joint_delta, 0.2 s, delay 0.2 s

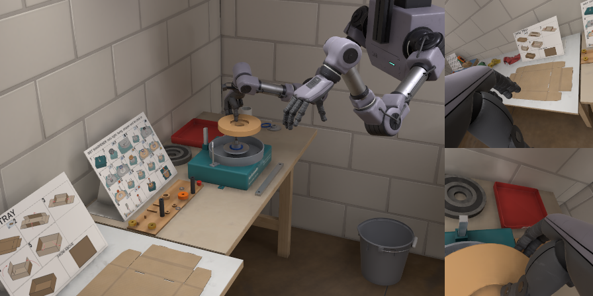R joints 31 4 77 -22 -103 76, 558 -366 222, -2 21 -98, 10 -97 -22, 45, tips 16 14 125, 23 74 125, 5 73 125, -12 43 56, -28 40 51. L joints 54 27 96 28 -112 3, 592 425 527, 0 0 -100, -100 0 0, 96, tips 15 12 123, 26 -105 124, 5 -106 125, -16 -106 122, -40 -102 103. Torso joints 663. Base. Camera 1286 1890 1202, -26 -86 -43, -96 29 -1

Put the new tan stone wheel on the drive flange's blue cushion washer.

R517497414513539571485t503540488i498479495m500481493r500500500l500499500 L500499499500501500500 B500500500
